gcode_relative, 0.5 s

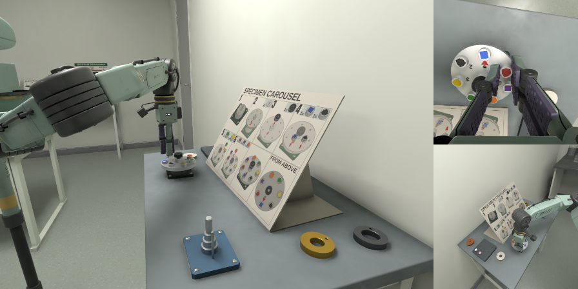R 615 41 75, 0 0 -100, -12 99 0, 16. Base. Camera 548 -728 308, 28 92 -28, 96 -29 -1

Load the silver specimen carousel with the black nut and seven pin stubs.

G91 G1 X-0.1 Y-0.2 Z-5.9 A0.0 B0.0 C0.0 S9.9
